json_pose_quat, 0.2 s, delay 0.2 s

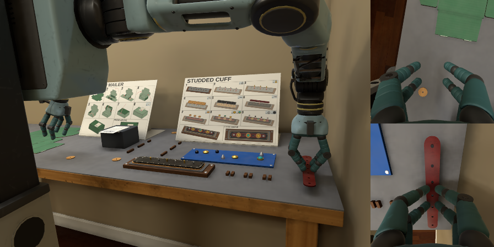R 317 -577 38, 1 0 -100, -6 -100 0, 8, tips 19 -12 131, 19 13 131, -19 13 131, -19 -12 131. L 344 322 93, -4 34 -94, 99 12 0, 43, tips 19 30 131, 19 -30 131, -19 -30 131, -19 30 131. Base. Camera -368 -504 293, 91 35 -20, 35 -94 -6
{"right": {"position": [0.317, -0.577, 0.038], "rotation": [0.001, 1.000, -0.028, 0.003], "gripper": 0.008, "thumb": [0.019, -0.012, 0.131], "index": [0.019, 0.013, 0.131], "middle": [-0.019, 0.013, 0.131], "ring": [-0.019, -0.012, 0.131]}, "left": {"position": [0.344, 0.322, 0.093], "rotation": [0.132, -0.655, -0.735, -0.116], "gripper": 0.043, "thumb": [0.019, 0.030, 0.131], "index": [0.019, -0.030, 0.131], "middle": [-0.019, -0.030, 0.131], "ring": [-0.019, 0.030, 0.131]}, "base": [0.000, 0.000, 0.000]}

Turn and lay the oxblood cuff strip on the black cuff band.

{"right": {"position": [0.318, -0.505, 0.063], "rotation": [0.001, 0.986, -0.169, 0.002], "gripper": 0.000, "thumb": [0.019, -0.003, 0.127], "index": [0.019, -0.001, 0.125], "middle": [-0.019, -0.001, 0.126], "ring": [-0.019, 0.001, 0.125]}, "left": {"position": [0.344, 0.322, 0.092], "gripper": 0.044}}
